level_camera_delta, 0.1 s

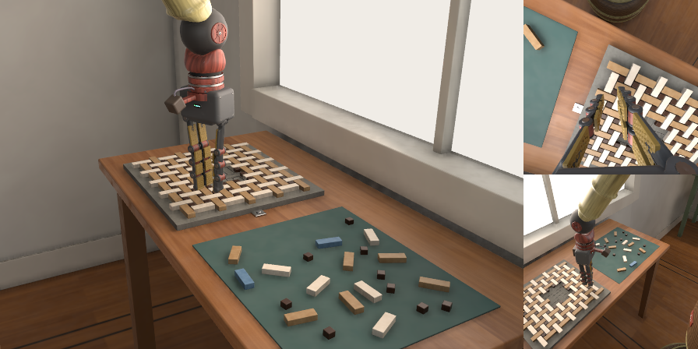R -101 402 972, 0 100 1, -82 0 57, 24. Camera 469, 0 38 93, 100 0 0

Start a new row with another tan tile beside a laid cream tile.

R515500453499487500500
